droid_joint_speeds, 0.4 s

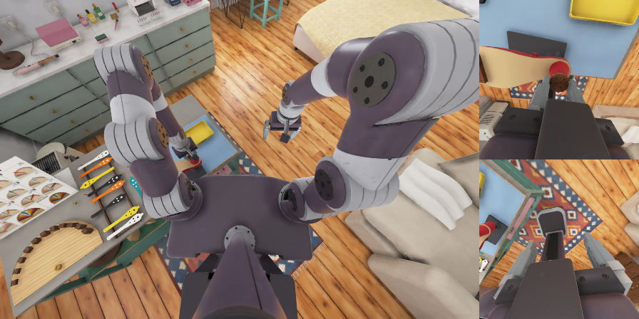R joints -10 2 14 130 0 33 10, 320 -144 1221, 0 0 -100, 0 -100 0, 94. L joints 16 36 27 124 -3 -8 23, 307 257 1023, 1 -1 -100, 58 -82 1, 37. Torso joints 927. Base. Camera 1 3 1777, 36 1 -93, 2 -100 0

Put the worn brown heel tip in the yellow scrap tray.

[0.00, 0.07, -0.09, 0.02, 0.00, 0.00, 0.00, 0.00, -0.01, -0.16, -0.14, -0.20, 0.23, 0.52, -0.24, 1.00, -0.003, 0.000, 0.000, 0.000]
